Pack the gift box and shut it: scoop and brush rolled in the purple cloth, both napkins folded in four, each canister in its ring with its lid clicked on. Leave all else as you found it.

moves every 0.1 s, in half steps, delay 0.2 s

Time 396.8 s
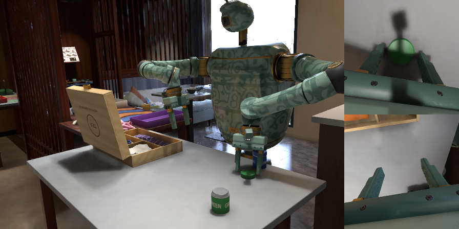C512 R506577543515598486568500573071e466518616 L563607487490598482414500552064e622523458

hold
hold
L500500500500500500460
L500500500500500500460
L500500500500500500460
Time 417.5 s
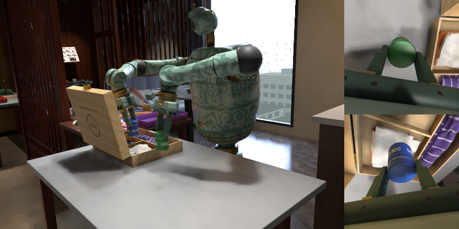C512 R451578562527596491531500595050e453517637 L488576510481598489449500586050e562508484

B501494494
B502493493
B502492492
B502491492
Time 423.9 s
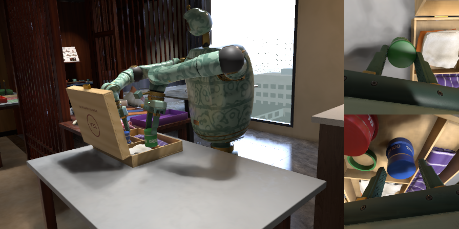C512 R437595589526596490536500593062e445525662 L476576521481598490454500589050e548508492

R494462545503498505503 L459498544500508500500
R494470554503498507500 L455498550500508500500
R493474556503496507500 L455498550501508502500
R494478558503496507500 L456498547499508503500
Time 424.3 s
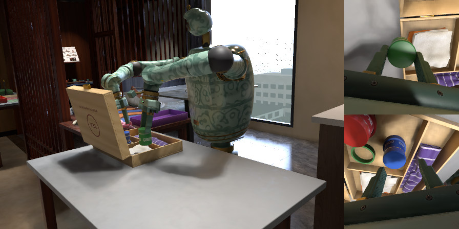C512 R436585595523597490535501594063e444519669 L469576528481598491459500591050e539507495

R495478560503496507500 L456498547499508503500
R496478562504496509500 L454498548500508500500
R498480563504494509500 L454498548500508500500
R501482564503494507503 L457500545501510502500
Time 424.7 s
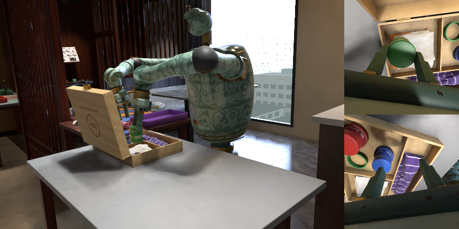C512 R435580606518598492533501594065e443513680 L460576537480598492464500593050e527507501

R502484565503494507500 L458502542501510502500
R502484565504492509500 L458502542501508502500
R502484565504492509500 L458500542498508501500
R502486565503494507500 L460500541498508501500
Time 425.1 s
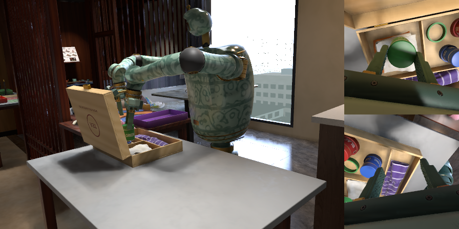C512 R434576621511599495529501596068e445509693 L449576548479598494471500596050e516507509

R505486566503494507500 L460502541501508502500
R505486566503492507500 L461502538501508502500
R506486564503490507500 L464504537501508502500
R506486565503490507500 L467506533498506501500
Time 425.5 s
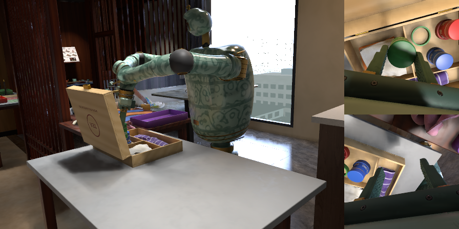C512 R434573633506600497524501597068e449506706 L441577556479598494475500597050e508508517

R509488566503490505500 L470510530498506501500
R513492565502488504500 L476514524
R516494563501486502500 L482518517501504502500
R518494562502486499500 L486522513501504502500
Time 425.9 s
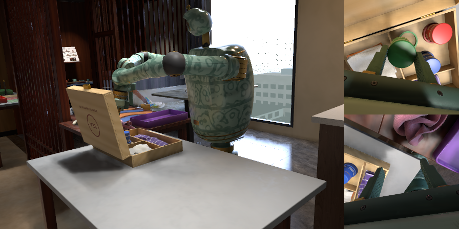C512 R436570649500600499516501599068e455505719 L432579564479598495481501598050e501510526

R517496560502486499500 L488522512
R515498550502488499500 L489516510500502500500
R511498537500492500500 L493512508
R507498519502496499500
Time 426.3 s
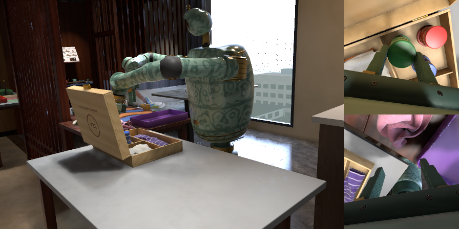C512 R439569663499600499506501600068e464507731 L428584567478598496483500599050e499514530

L500500500
hold
R500498500500500500500
L501498502
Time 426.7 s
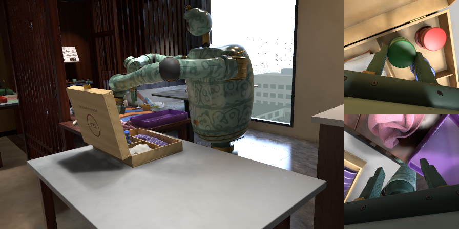C512 R440569668500600500502500600068e467509735 L427586568478598497484500599050e498515531

hold
R502500499
hold
L502500499
L506508499498502501500
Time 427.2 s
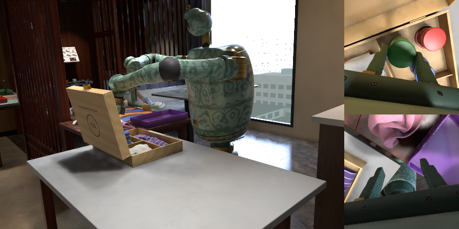C512 R440569667500600500502500600068e467509734 L427586568478598497484500599050e498515532

L511518499
L510522498
L508522498
L504514498
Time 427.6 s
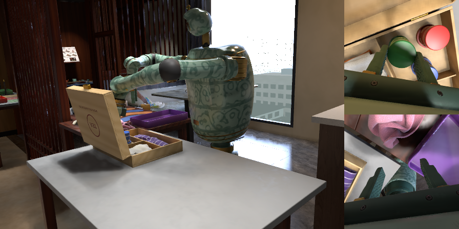C512 R440569667500600500502500600068e467509734 L428588568478597496485501599050e498516531

hold
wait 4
L501500502
L501504502
L500506500502500499500
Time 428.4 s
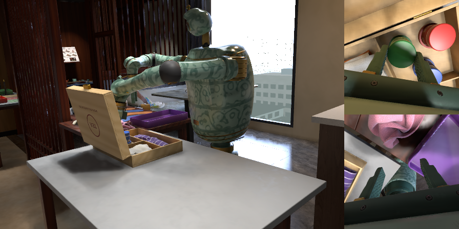C512 R440569667500600500502500600068e467509734 L429591568478597496485501599050e498518530

L502506499
L502506499
L500498500
hold
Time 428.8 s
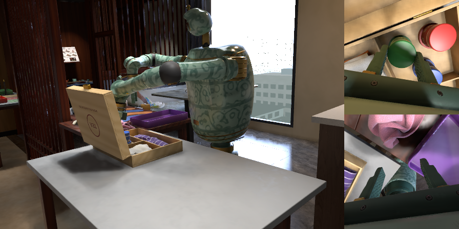C512 R440569667500600500502500600068e467509734 L429592568479598497485500599050e498519531

hold
hold
hold
hold
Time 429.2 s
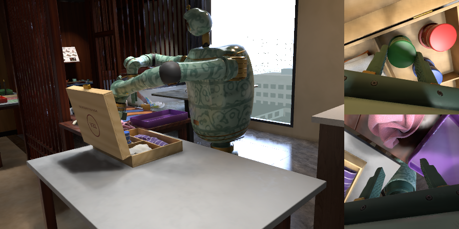C512 R440569667500600500502500600068e467509734 L429592568479598497485500599050e498519531

L503498501
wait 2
L502498499
L502500499
L502504499
L501506502
L501508502
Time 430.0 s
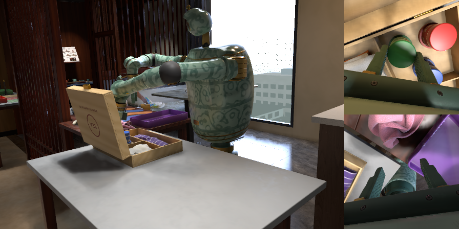C512 R440569667500600500502500600068e467509734 L429592568479598497485500599050e498519530

L502508499
L502508499
L502506499
L500506500
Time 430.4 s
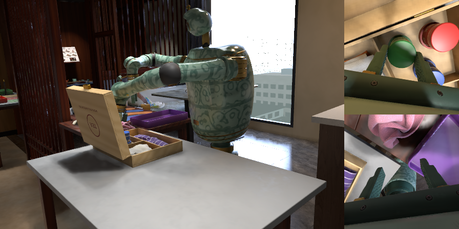C512 R440569667500600500502500600068e467509734 L429594568479598497485500599050e498520531

L500508500
L501508502
L500498500
hold
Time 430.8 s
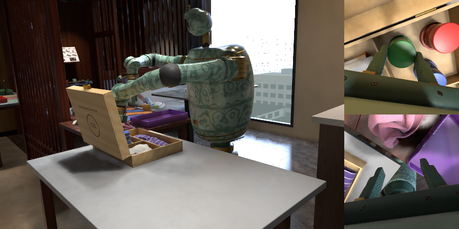C512 R440569667500600500502500600068e467509734 L429596568478598497485500599050e498521531

L500498500
L503498501
hold
hold
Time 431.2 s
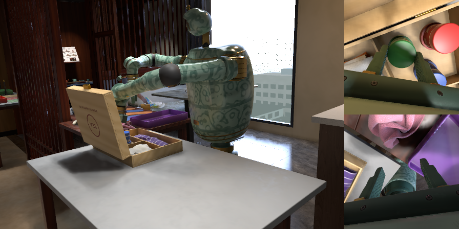C512 R440569667500600500502500600068e467509734 L429596568479598497485500599050e498521531

L500500500500500500512
hold
hold
hold
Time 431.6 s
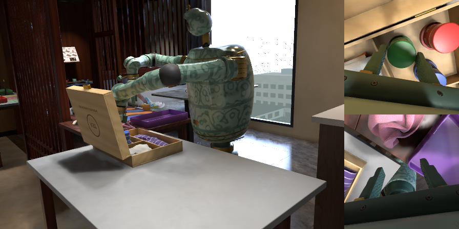C512 R440569667500600500502500600068e467509734 L429596568479598497485500599062e498521531

hold
L503498501
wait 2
L500496500
L500484500
L502470499
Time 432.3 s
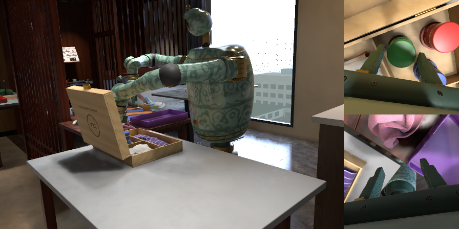C512 R440569667500600500502500600068e467509734 L429596568479598497485500599062e498521531

L502450499499498503500
L504438498499496503500
L503430496499492503500
L506430493498488505503
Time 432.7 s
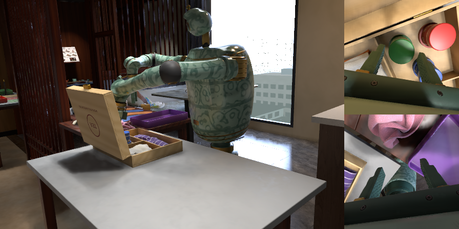C512 R440569667500600500502500600068e467509734 L429591568478598497485500599062e498517530

L507430490497486508500
L506432489496484511500
L507432490496482511500
L507432490498482510500
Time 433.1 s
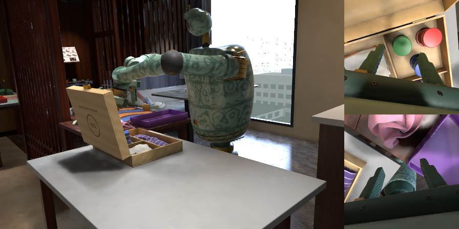C512 R440569667500600500502500600068e467509734 L430575567474596493477501597065e501507528

L507430488498482510500
L507432488495482509500
L506430489495482509503
L503430488495482509500
